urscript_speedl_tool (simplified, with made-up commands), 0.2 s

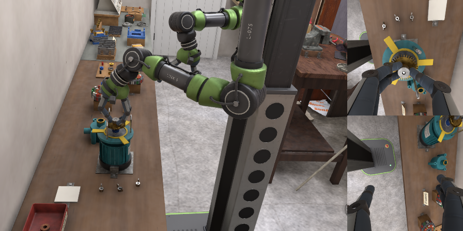R 68 566 1209, -27 95 -15, -96 -28 -9, 126, tips 0 -75 146, 12 74 147, -12 74 147. L -143 620 997, 0 100 0, -100 0 5, 13, tips 0 15 144, 12 -14 145, -12 -15 146. Base. Camera 1607, 5 51 86, 100 -9 0

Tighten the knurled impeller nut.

right: speedl(in_tool([0.000, 0.000, 0.000, 0.00, 0.00, 0.00]), a=5)
right: rq_move(0)
right: set_thumb([0.000, 0.000, 0.000])
right: set_index([0.000, 0.000, 0.000])
right: set_middle([0.000, 0.000, 0.000])
left: speedl(in_tool([0.000, -0.001, 0.001, 0.01, 0.00, 0.02]), a=5)
left: rq_move(248)
left: set_thumb([0.000, 0.154, 0.089])
left: set_index([0.000, -0.109, 0.056])
left: set_middle([0.000, -0.130, 0.065])
set_base([0.000, 0.000, 0.00])
